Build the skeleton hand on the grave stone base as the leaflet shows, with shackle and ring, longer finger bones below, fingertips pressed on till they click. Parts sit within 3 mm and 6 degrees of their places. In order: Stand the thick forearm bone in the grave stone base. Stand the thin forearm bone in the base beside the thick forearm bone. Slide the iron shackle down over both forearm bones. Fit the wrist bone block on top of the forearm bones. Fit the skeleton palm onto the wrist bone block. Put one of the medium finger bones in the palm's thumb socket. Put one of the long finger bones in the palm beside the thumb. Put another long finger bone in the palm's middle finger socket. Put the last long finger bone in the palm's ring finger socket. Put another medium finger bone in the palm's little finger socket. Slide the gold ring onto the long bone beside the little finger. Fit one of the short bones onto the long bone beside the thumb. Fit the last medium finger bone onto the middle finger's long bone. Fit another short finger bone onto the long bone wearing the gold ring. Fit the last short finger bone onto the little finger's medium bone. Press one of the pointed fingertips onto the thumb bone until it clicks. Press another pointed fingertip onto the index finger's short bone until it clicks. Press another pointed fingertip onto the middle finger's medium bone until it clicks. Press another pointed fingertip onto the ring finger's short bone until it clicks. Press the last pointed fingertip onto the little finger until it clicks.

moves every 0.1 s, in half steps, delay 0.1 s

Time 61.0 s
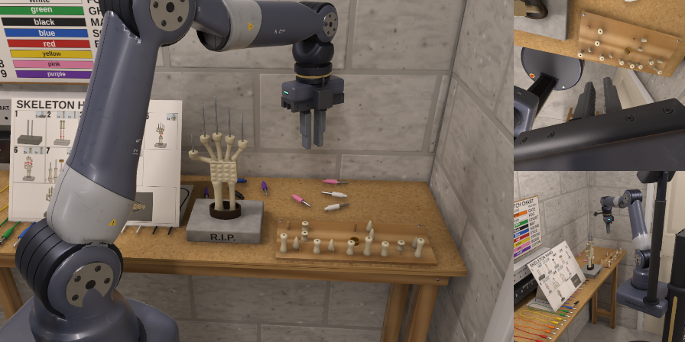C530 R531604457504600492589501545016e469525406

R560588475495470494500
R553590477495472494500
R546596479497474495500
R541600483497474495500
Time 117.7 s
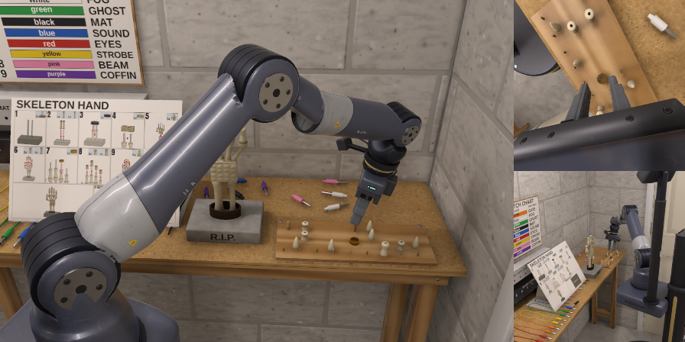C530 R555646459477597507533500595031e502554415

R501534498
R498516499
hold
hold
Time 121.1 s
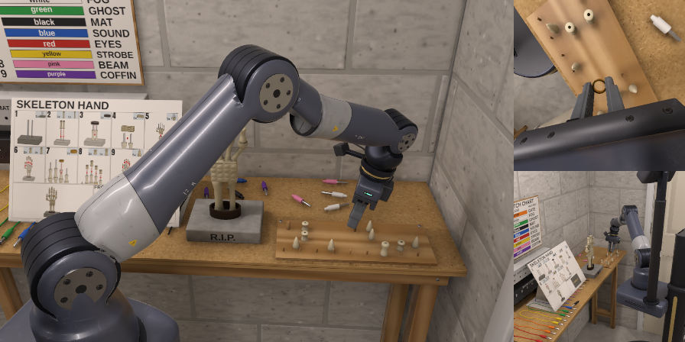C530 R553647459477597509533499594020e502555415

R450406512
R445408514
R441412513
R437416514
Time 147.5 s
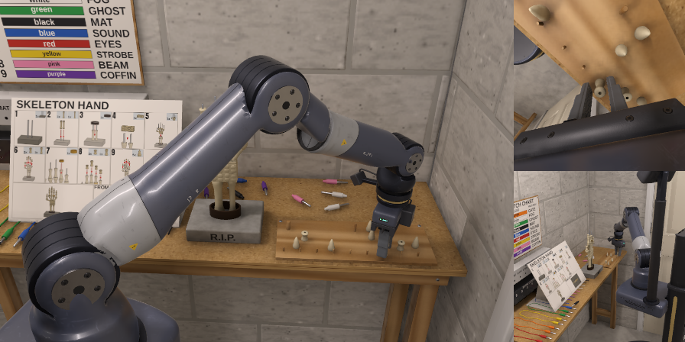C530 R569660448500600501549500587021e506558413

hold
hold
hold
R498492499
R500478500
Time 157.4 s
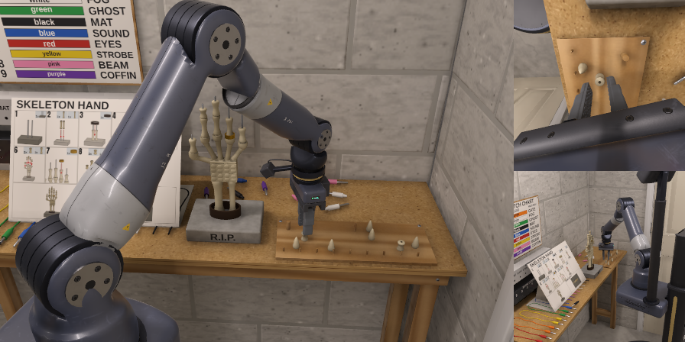C530 R528655461500600500481500598026e483539419

R499498497
hold
R499504497
R499514497502500501500
R500522500
R500526500
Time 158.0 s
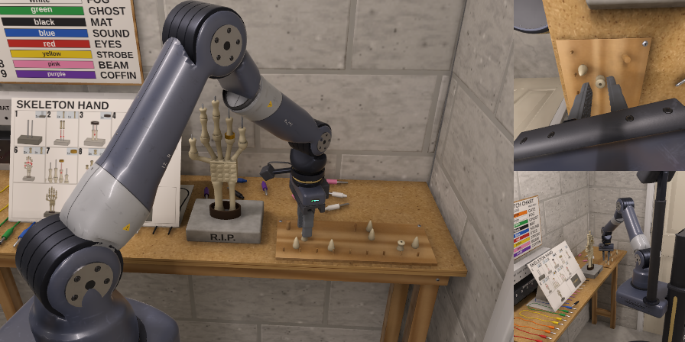C530 R528657461499600500481499598026e483540419

R500524500
R499518497
R499512497
hold
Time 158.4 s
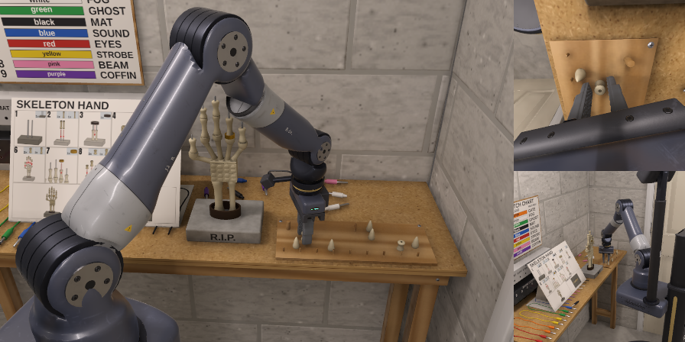C530 R528662461499600501481499598026e485542421

hold
hold
R500498500500500500474
hold
hold
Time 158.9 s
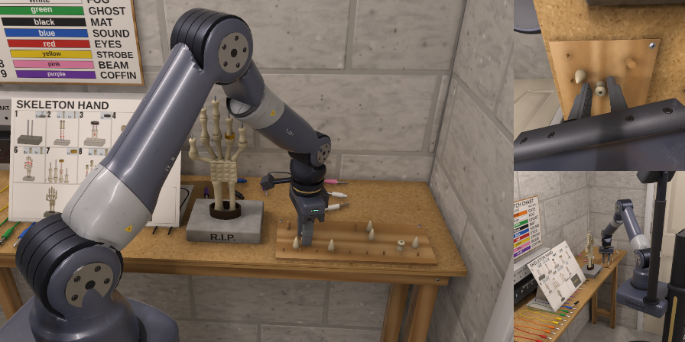C530 R528662461499600501481499598022e486543421

hold
hold
hold
R499492497
R499478497
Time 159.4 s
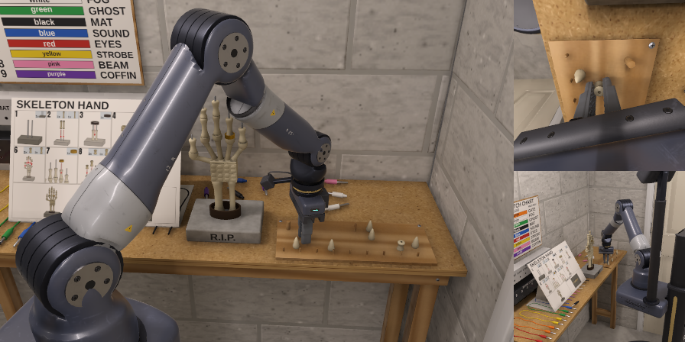C530 R528662461499600500481499598014e486543421

R498454499
R498428499500502500500
R493406502500506500500
R486394504500512500500
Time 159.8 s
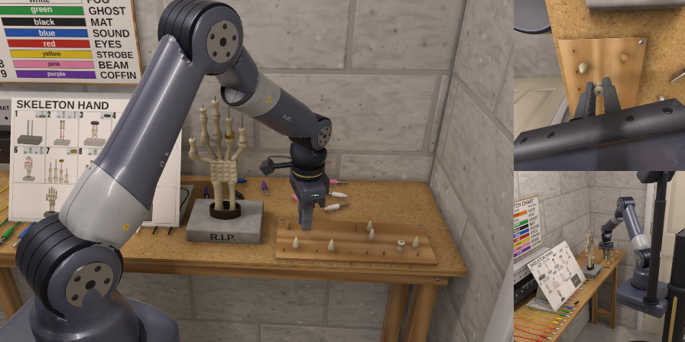C530 R528650461500600501483499598014e482538418

R477394507500516500500
R470392509500518500500
R462396513499520502500
R457398516499522502500
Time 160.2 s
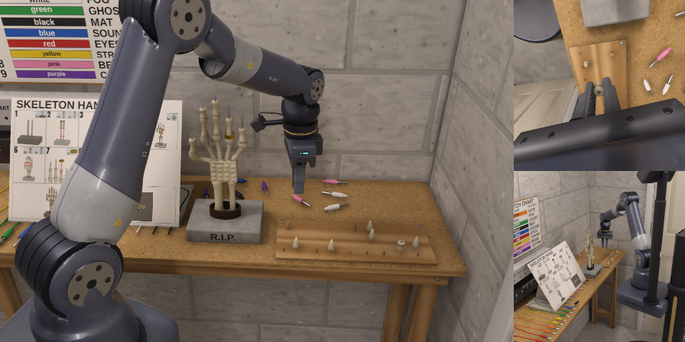C530 R523630463500600501493499600014e472528411

R450400518500524500500
R448404519500524500500
R443404520499522502500
R441408521499522502500
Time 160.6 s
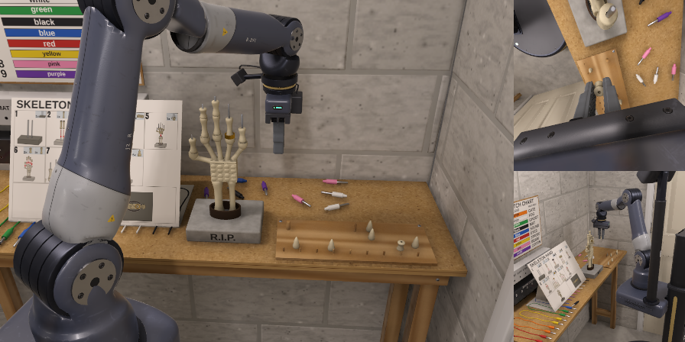C530 R511606467500600501512499599014e462522405

R437410522500522500500
R434416524500520500500
R433422525501516503500
R435432526501514503500
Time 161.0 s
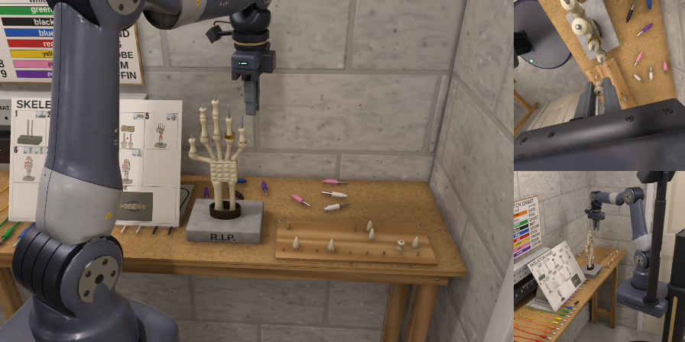C530 R497587473500600501527499596014e454519402

R445454521500510500500
R462482513500506500500
R479498506
hold
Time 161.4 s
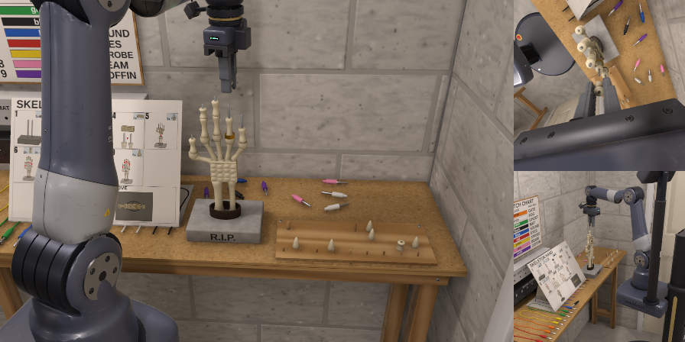C530 R487579477500600501534499594014e450518401

hold
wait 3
R502502501
hold
hold
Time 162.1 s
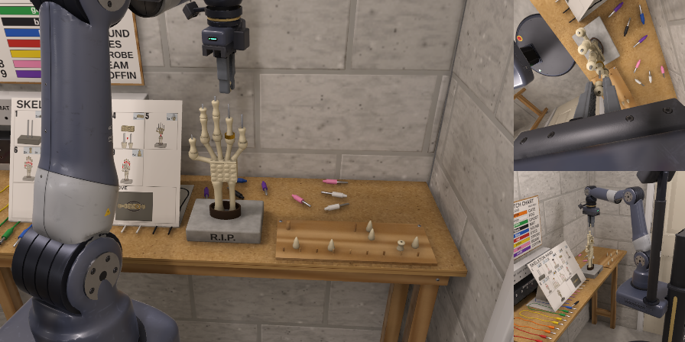C530 R487580477500600501533499594014e449518401

hold
R501510498
R499524497
R499526497
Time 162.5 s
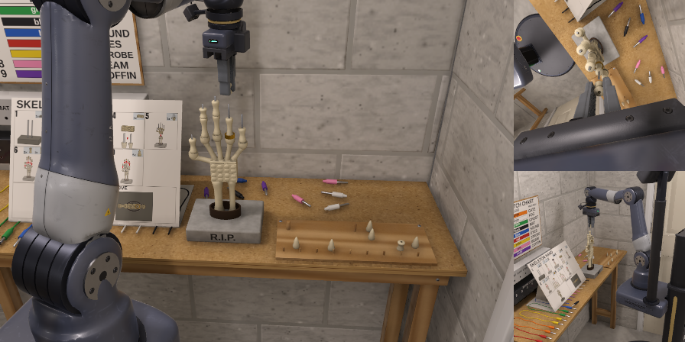C530 R487581477500600501533499594014e449518401

R501520498
R501516498
R501512498
R501510498
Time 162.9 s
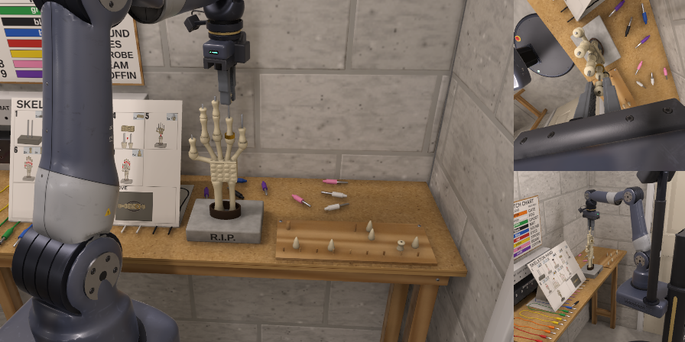C530 R487586477500600501533499594014e450518401

R501510498
hold
hold
hold
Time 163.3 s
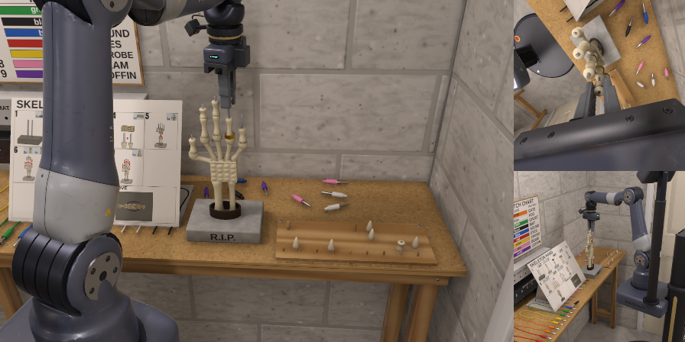C530 R487588477500600501533499594014e450518402

R501510498
R501522498
R501526498
R499526497
R498520499
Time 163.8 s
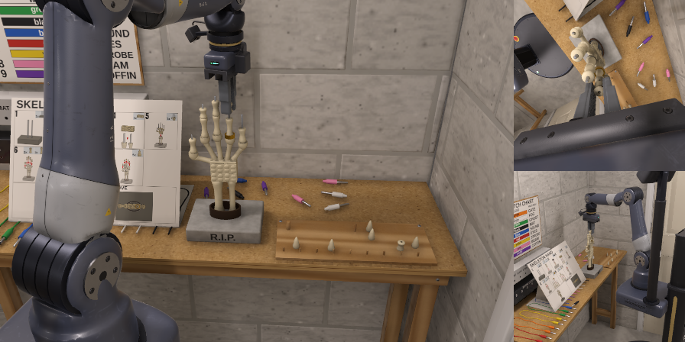C530 R487591477500600501533499594014e450519402

R500514500
hold
R501506498
hold
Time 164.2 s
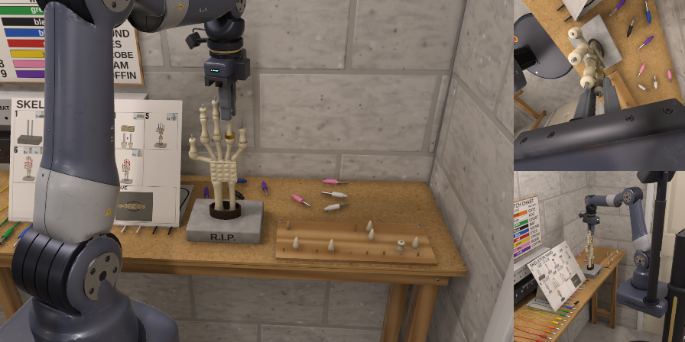C530 R487594477500600501534499594014e450519403

hold
R501506498497500501512
hold
R500504500500500500500
hold
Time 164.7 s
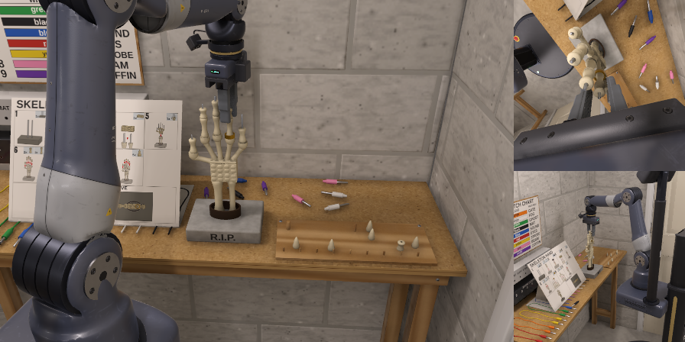C530 R487595477499600500534500594026e451519403

R501490498
R501478498
R505468497
R514468496
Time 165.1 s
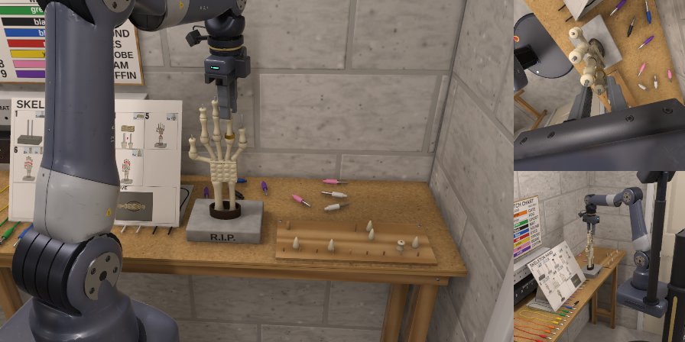C530 R487592477499600500533500594026e450519403

R533480489500504500500
R558504482500508500500
R578524478500512500500
R589540475500516500500
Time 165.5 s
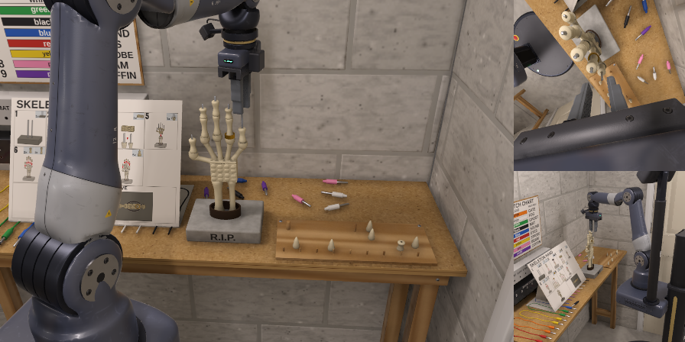C530 R496590474499600501537500593026e452519403

R592546472500520500500
R594550473500524500500
R592552474501526498500
R592556474501526498500
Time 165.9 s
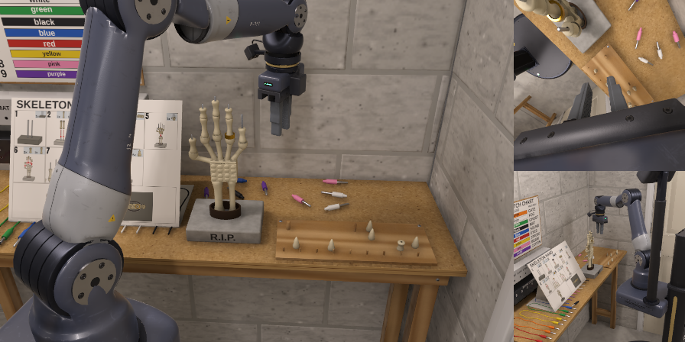C530 R516600469499600501552500586026e462523406

R590556473501526498500
R589558475498528499500
R587560475498530499500
R587560477501528498500
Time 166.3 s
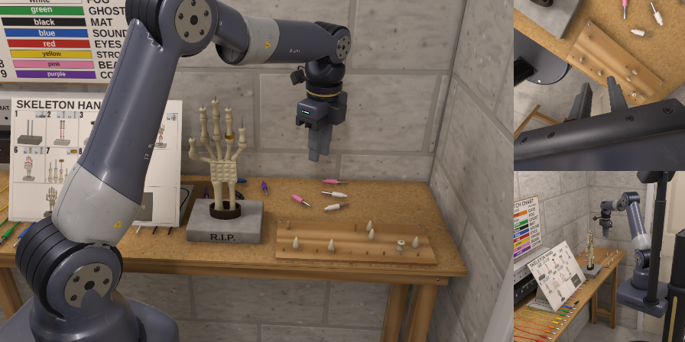C530 R536613464499600500568501573026e474529410

R585560476501528498500
R585562476501528498500
R585564476501526498500
R580566477500526500500
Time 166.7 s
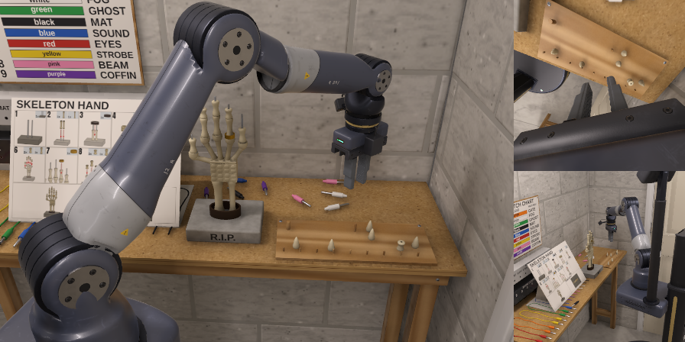C530 R555627459499600500582500557026e488539413

R579570476500524500500
R578572478501522498500
R569572480501518498500
R558572482501516498500
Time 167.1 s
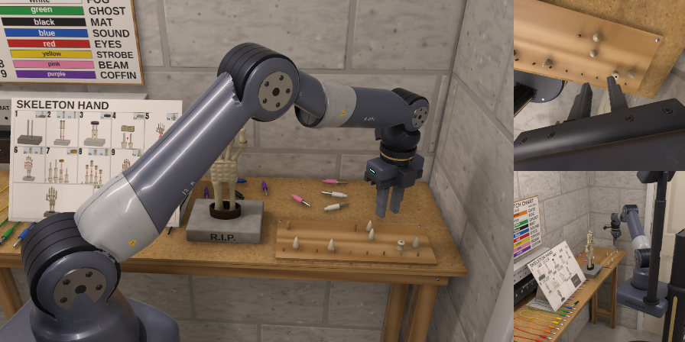C530 R572642454499600500591501542026e502554414

R541560488501512498500
R523542494
R507524498
R501510498
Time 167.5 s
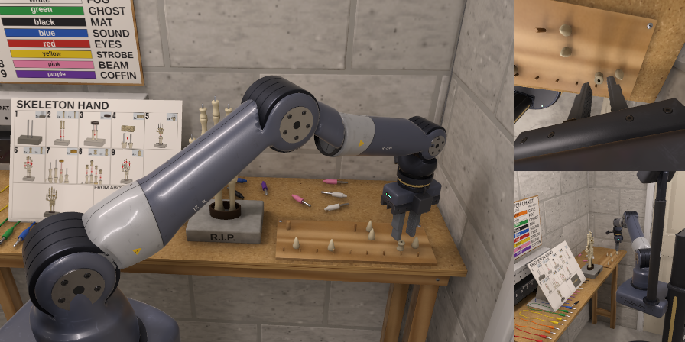C530 R580654452499600501593501536026e510566415

hold
hold
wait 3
R496496501
hold
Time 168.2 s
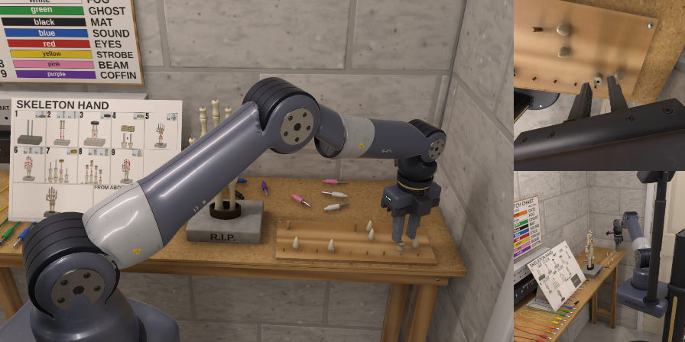C530 R580655452500600501593500536026e510567415

hold
hold
R498508499500500500497
R496518501
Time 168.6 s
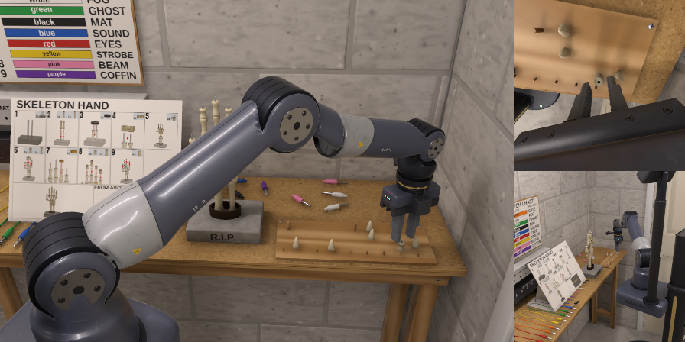C530 R580655452500600501593500536026e510567415

R496526501
R498526499
R499522497
R499516497
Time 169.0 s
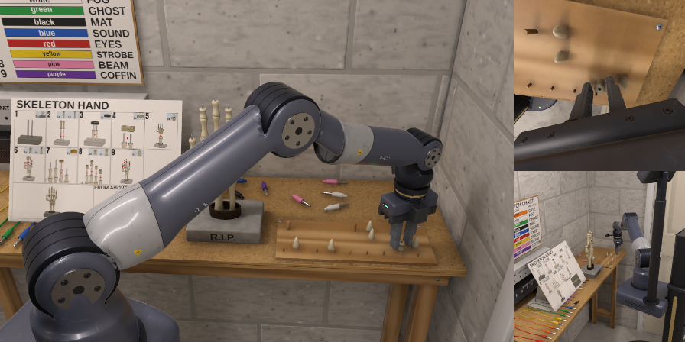C530 R580661452499600501593500536023e511569415

hold
R498500499
hold
hold
R498498499501500498477
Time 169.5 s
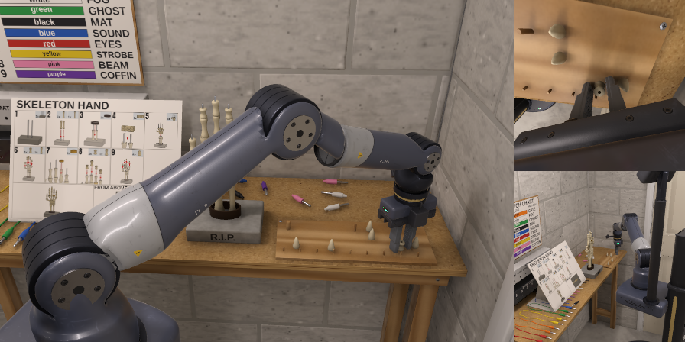C530 R580662452500600501593500536023e511570416

hold
R498498499500500500500
hold
R498496499
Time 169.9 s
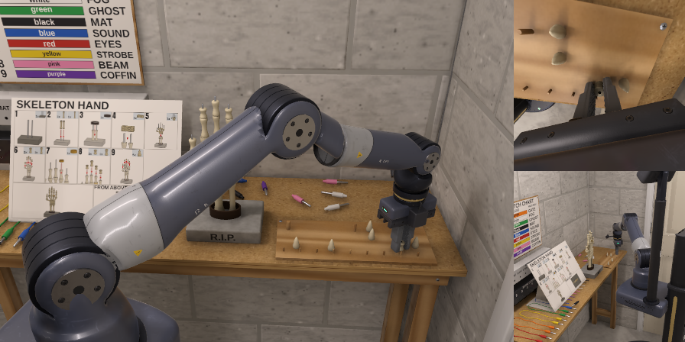C530 R580662452500600501593500536015e511570416

R498484499
R494470500
R475450505500496500500
R455434509500492500500
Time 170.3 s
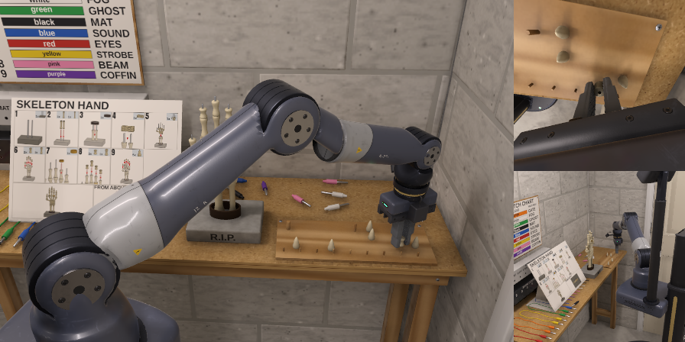C530 R579658453500600501593500536015e510568415

R441422515500488500500
R431420519500486500500
R423420520500482500500
R421422517499480502500
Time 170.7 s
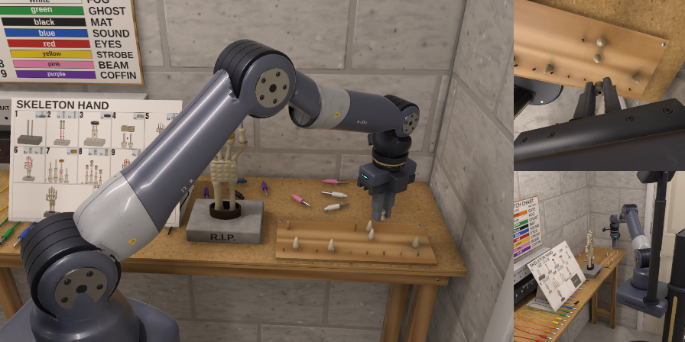C530 R566642456501600501589499545015e501553415

R421424519499480502500
R420426521499478502500
R420426521500478500500
R420426521500478500500
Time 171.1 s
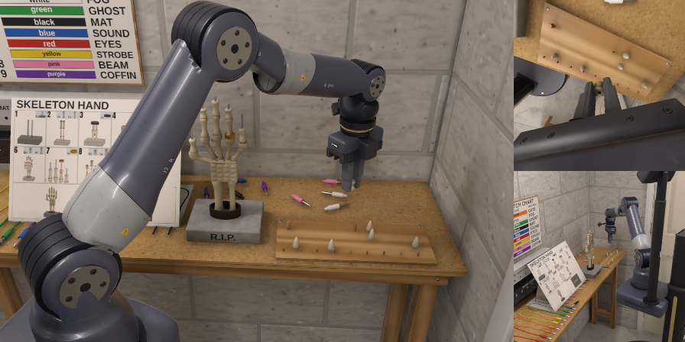C530 R551628460500600501582499557015e487539413

R418428521499476502500
R420430521499476502500
R418430523502478501500
R418432521502478501500
